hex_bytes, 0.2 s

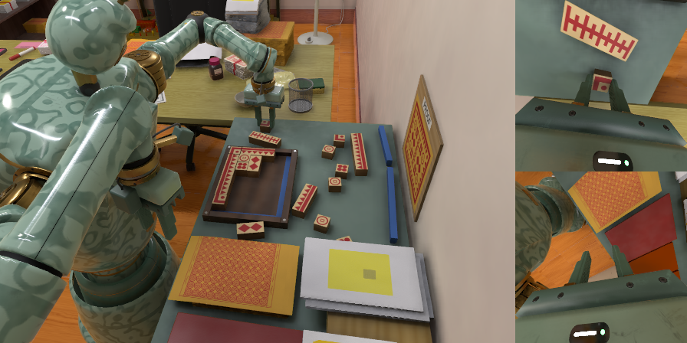R -189 470 393, 0 100 -1, 87 0 -49, 39. L -16 682 965, 1 100 0, -95 1 31, 30. Base. Camera 1511, -4 68 74, 100 6 0

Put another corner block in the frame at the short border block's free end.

800800800800800800A518008008007F6807801FFB800800800
